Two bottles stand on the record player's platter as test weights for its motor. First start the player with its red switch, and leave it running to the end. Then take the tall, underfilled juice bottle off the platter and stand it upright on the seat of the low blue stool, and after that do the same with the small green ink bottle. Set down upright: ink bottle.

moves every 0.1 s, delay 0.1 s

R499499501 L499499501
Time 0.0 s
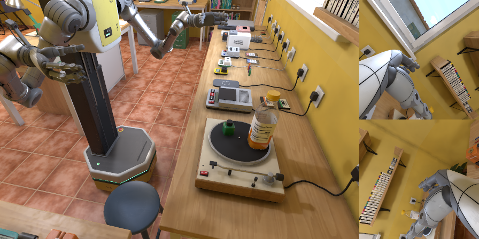C539 R427557397597492524525526407104t509490633i525612635m507613635r489613631e329620447 L542556513515491402402510484104t509510633i525388635m507387635r489387631e467626605

R499501501 L499501501
R499506501e500507500 L499506502e500507500
R499512502e500514499 L499513502e501514500
R499518502e500520499 L499519502e501520500
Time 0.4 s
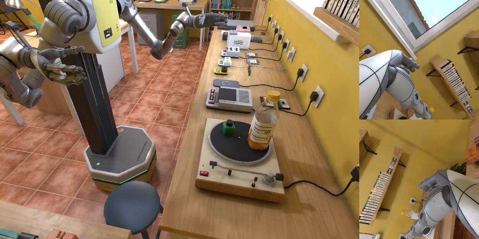C539 R427560397597492524525526407104t509490633i525612635m507613635r489613631e329623448 L542560513515491402402510484104t509510633i525388635m507387635r489387631e467629605

R499523501e501523502 L499523501e498523500
R499527501e502525506 L499526501e496524500
R499524501e502523504 L499524501e497523500
R499519502e500520499 L499520502e500520500
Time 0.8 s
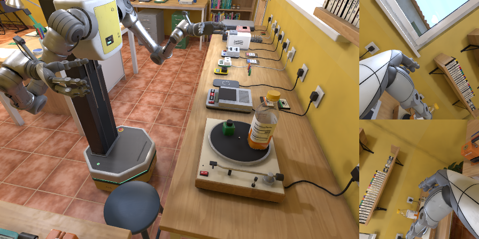C539 R427572397597492524525526407104t509490633i525612635m507613635r489613631e330633450 L542571513515491402402510484104t509510633i525388635m507387635r489387631e466639605

R499518502e499520497 L499518502e501520500
R499519501e500521498 L500519501e502521500
R499521501e501522500 L500521501e500522500
R499520501e500521500 L499521501e500521500
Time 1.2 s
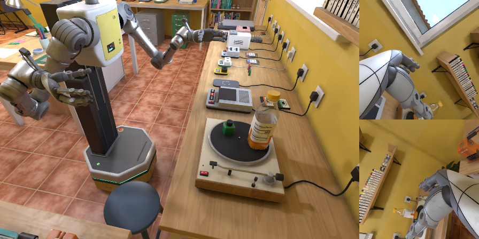C539 R427580397597492524525526407104t509490633i525612635m507613635r489613631e330642449 L542579513515491402402510484104t509510633i525388635m507387635r489387631e466648605

R499519501e500520499 L499520502e500521500
R499519501e500520499 L499519502e500520500
R499519502e500520499 L499519501e501520500
R499519502e500520499 L499519501e501520500
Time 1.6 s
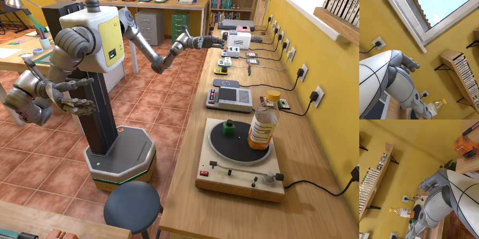C539 R427590397597492524525526407104t509490633i525612635m507613635r489613631e330651449 L542589513515491402402510484104t509510633i525388635m507387635r489387631e466656605

R499517501e499519497 L499518501e502520500
R499513501e498517493 L499514501e505518500
R499507501e498510494 L499507501e504511500
hold
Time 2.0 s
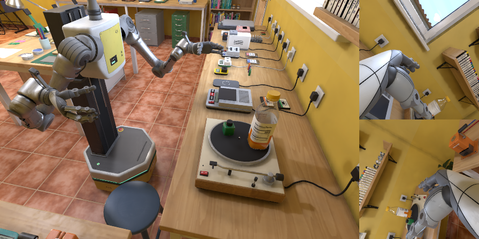C539 R427595397597492524525526407104t509490633i525612635m507613635r489613631e329657447 L542594513515491402402510484104t509510633i525388635m507387635r489387631e467664605

hold
L499500502
hold
hold
R506502499499500501500t500503501i500497501m500497500r500497500
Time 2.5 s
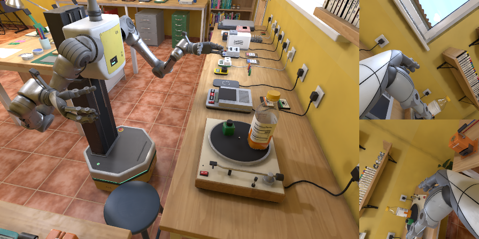C539 R427594397597492524525526407104t509490633i525612635m507613635r489613631e329657447 L542594513515491402402510484104t509510633i525388635m507387635r489387631e467663605

R515504495497500503500t501505501i500495501m500495500r500495500
R526507491495500506500i500496500m500495500r500495500
R535509487494500508500t501504500i500497500m500495500r500495500
R543511484493500510500t501503500i500497500m500495500r500495500
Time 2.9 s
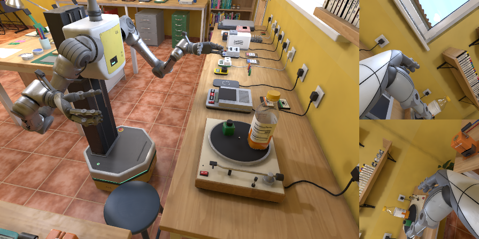C539 R437598393597501525524522405095t510496634i525607636m506607635r489607631e333656437 L542594513515491402402510484104t509510633i525388635m507387635r489387631e467663605

R547513483492500511500t501503500i500496500m500495500r500495500
R549513483491500512500t501503500m500495500r500495500
R548513482491500512500t501503500i500497500m500495500r500495500e533488457
R549513482491501512500t501503500i500496500m500495500r500495500
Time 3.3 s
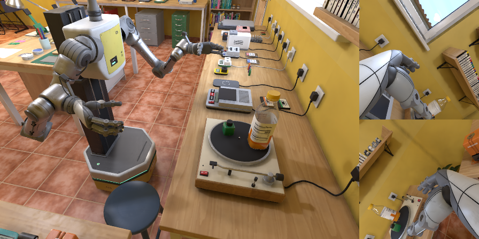C539 R458605385595520525522514404085t510500634i525602636m506600635r489601631e344651419 L542594513515491402402510484104t509510633i525388635m507387635r489387631e467664605

R549514482491501512500t501503500m500495500r500495500
R549513482491501511500t501503500i500497500m500495500r500495500
R549513482492500511500t501503500i500497500m500495500r500495500
R549513482492500512500t501503500i500496500m500495500r500495500e542482470
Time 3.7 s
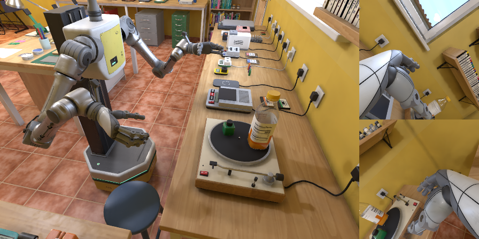C539 R476611377591535522520507402077t511503634i525599636m506595635r489595631e360644404 L542594513515491402402510484104t509510633i525388635m507387635r489387631e467664605

R549514482491501512500t501503500m500495500r500495500e544483474
R549515481491501512500t501504500i500496500m500495500r500495500e544483478
R547517481491500512500t501504500i500496500m500495500r500495500e543483482
R545520480491500511500t501504500i500496500m500495500r500495500e542485486
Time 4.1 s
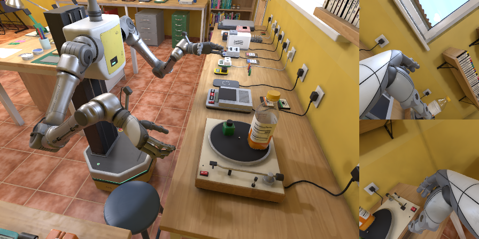C539 R497618369583553517520499402067t512508634i525594636m506589635r489589631e377637394 L542594513515491402402510484104t509510633i525388635m507387635r489387631e467663605

R543523480491500511500t501504500i500496500m500495500r500495500e541488489
R537524481492501510500t501504500i500496500m500495500r500495500e538491493
R530522483493501509500t501505500i500496500m500495500r500495500e532494497
R520517487494500506500t501505500i500495500m500495500r500495500
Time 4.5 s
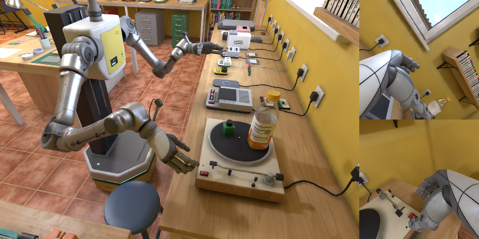C539 R514629360574566510521491403056t512513634i525589636m506582635r489582631e392633391 L542594513515491402402510484104t509510633i525388635m507387635r489387631e467664605

R512512492496500504500t501505500i500495500m500495500r500495500
R505506496t501505500i500495500m500495500r500495500
Rt501504500i500494500m500495500r500495500
Rt501504500i500494500m500495500r500495500
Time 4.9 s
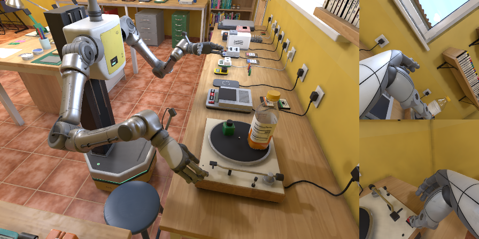C539 R519634356570571507522488403044t513519634i525583636m506576635r489576631e396632391 L542594513515491402402510484104t509510633i525388635m507387635r489387631e467664605

Rt501504500i500494500m500495500r500495500
Rt501504500i500494500m500495500r500495500
Rt501504500i500494500m500495500r500495500
R499498502t501504500i500494500m500495500r500495500
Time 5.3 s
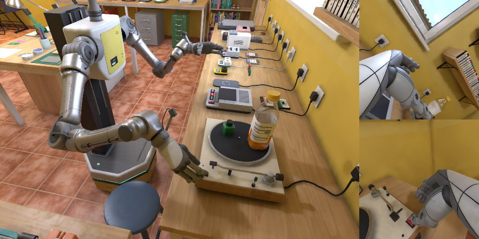C539 R519634356571571507522488403032t514523634i525575636m506569635r489569631e396632391 L542594513515491402402510484104t509510633i525388635m507387635r489387631e467664605

R499497503t501504500i500494500m500495500r500495500
Rt501504500i500494500m500495500r500495500
R499498501t501505500i500494500m500495500r500495500
Ri500494500m500495500r500495500
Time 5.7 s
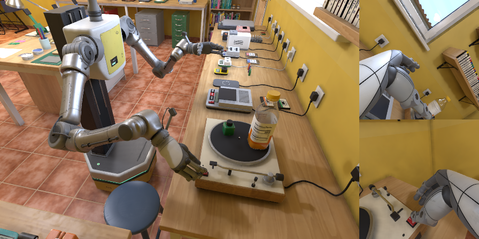C539 R519634356571570507522488403020t515528634i525567636m506563635r489563631e396632391 L542594513515491402402510484104t509510633i525388635m507387635r489387631e467664605

Rt501505501i500493500m500495500r500495500
Rt501505501i500493500m500495500r500495500
Rt501505500i500493499m500496500r500496500
Rt501507499i500495499
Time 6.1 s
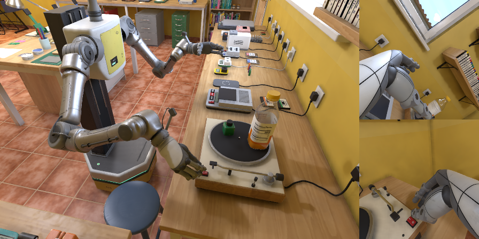C539 R519634356571571507522488403006t516535635i525558636m506556636r489556632e396632391 L542594513515491402402510484104t509510633i525388635m507387635r489387631e467664605

Rt501507500i501499500
Rt503515498i504520504m501510504r500503501
Rt507537488i506558498m502542508r499520505
Rt511552477i508583479m500576497r496561501
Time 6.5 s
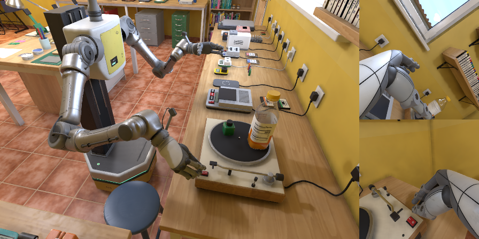C539 R519634356571571507522488403005t519554632i529580639m507570641r489562634e395632391 L542594513515491402402510484104t509510633i525388635m507387635r489387631e467664605

Rt510547473i504571469m498590474r493583484
Rt507530479i497539475m497566468r494570474
Rt503512489m498532477r496538475
Rt501506494i496504496m499505496r499510491
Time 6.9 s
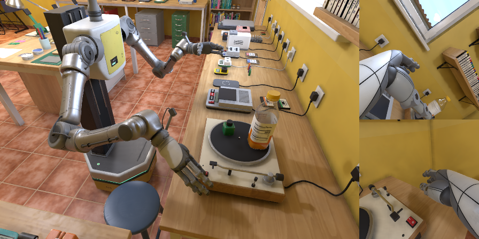C539 R519634356571571507522488403039t529600606i531650610m505660616r482646617e395632391 L542594513515491402402510484104t509510633i525388635m507387635r489387631e467664605

Rt500499499i494486512m499484513r500499500
Rt498484499i490453528m499437523r501464519
Rt495465493i491418526m500399494r505414507
Rt493450484i495420512m502409457r507402465
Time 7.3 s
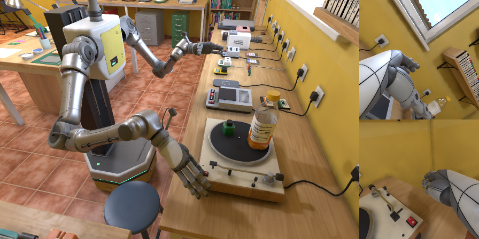C539 R519634356571571507522488403000t527587604i519606636m503595635r484607630e396632391 L542594513515491402402510484104t509510633i525388635m507387635r489387631e467664605

Ri500448499m504452451r506436443
Rt498483487r503480456
Rt499493496i500494499
Rt500497498i500495499m500499494r500500495
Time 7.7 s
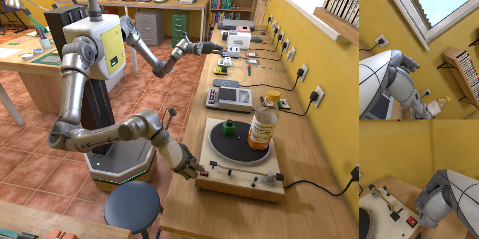C539 R519634356571571507522488403000t523550588i518555636m507547586r490543574e395632391 L542594513515491402402510484104t509510633i525388635m507387635r489387631e467664605

R500499502i500496499m500501495
R502503505m500500496
R506507509t500499500m500500498
R509511512
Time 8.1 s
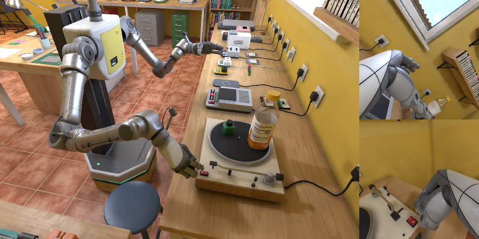C539 R519635357571571507522488403000t523548586i519552635m507547581r489543571e396633391 L542594513515491402402510484104t509510633i525388635m507387635r489387631e467664605

R509513513
R506513510
R503512506
R501512503
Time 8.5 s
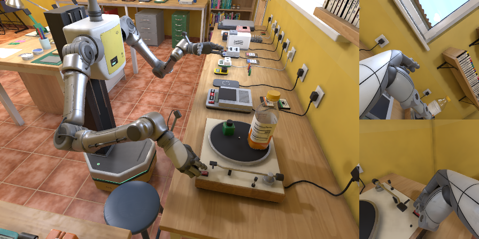C539 R523641361571571507522488403000t522548587i519551634m507547580r489543571e398636394 L542594513515491402402510484104t509510633i525388635m507387635r489387631e467664605

R500512501e502508506
R499510501
R499509501
R499510501i500501500
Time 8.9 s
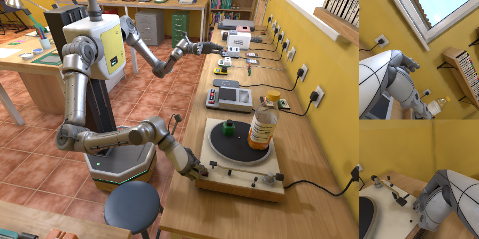C539 R523644362571570507522487403000t522548587i519551634m507547580r489543571e398638395 L542594513515491402402510484104t509510633i525388635m507387635r489387631e467664605

R499508501
R498499501
R497488502502499500500i499503501
R496472505503496498500i499503501
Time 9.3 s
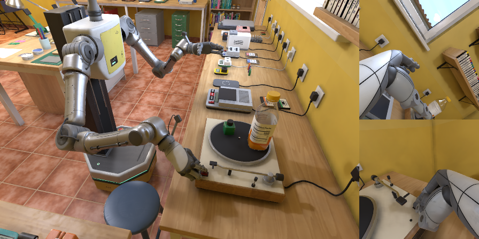C539 R523644361571570507522488403000t522547587i519550634m507547580r489543571e398638394 L542594513515491402402510484104t509510633i525388635m507387635r489387631e467664605

R498459510504494495500i499502501e500488492
R502457518506491493500e503492495
R507461524508489491500e506497499
R510466528509488490500
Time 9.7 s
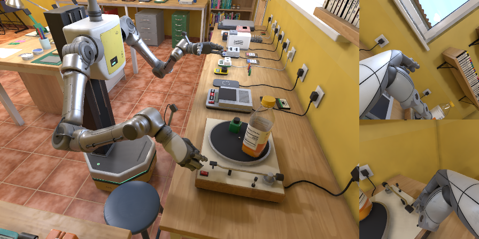C539 R523629367575563519531493405000t522547587i519552634m507547580r489543571e398634392 L542594513515491402402510484104t509510633i525388635m507387635r489387631e467664605

R510472528509489490500
R509475526508490490500
R508479523507491491500
R506485517505493494500
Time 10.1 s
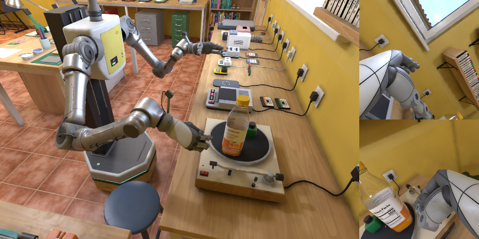C539 R528617379578549538544499410000t522547587i519552635m507547580r489543571e401635393 L542594513515491402402510484104t509510633i525388635m507387635r489387631e467664605

R503491511503496496500
R501495505501498498500
R499497502
R499498501
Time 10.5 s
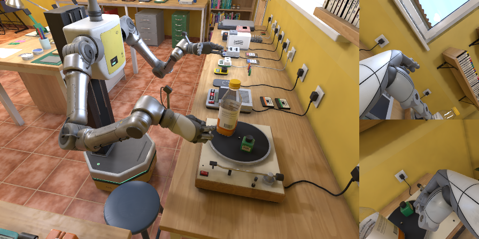C539 R530614383578544544549500413000t522547587i519552635m507547580r489543571e402635393 L542594513515491402402510484104t509510633i525388635m507387635r489387631e467664605

hold
hold
hold
hold
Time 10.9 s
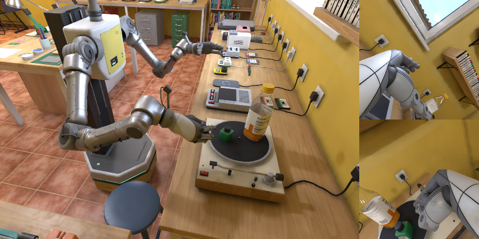C539 R530614383578544544549500413000t522547587i519552635m507547580r489543571e402635393 L542594513515491402402510484104t509510633i525388635m507387635r489387631e467664605

hold
hold
hold
hold
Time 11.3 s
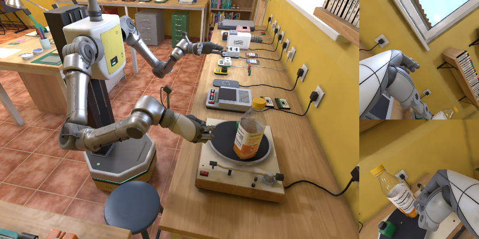C539 R530614383578544544549500413000t522547587i519552635m507547580r489543571e402635393 L542594513515491402402510484104t509510633i525388635m507387635r489387631e467664605

hold
hold
hold
hold
